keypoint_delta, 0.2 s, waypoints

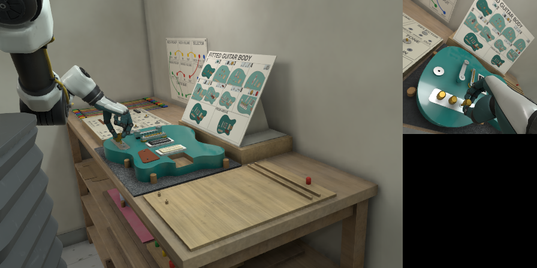R -300 341 1158, 0 100 0, 95 0 31, 10, tips 16 34 124, 23 60 125, 6 59 125, -10 43 56, -22 42 51. Base. Camera 1272, -2 30 95, 100 7 0

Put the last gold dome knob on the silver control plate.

R499500502508501503489501497t500510497i499494498m500496498r501499500l501499500 B500500500
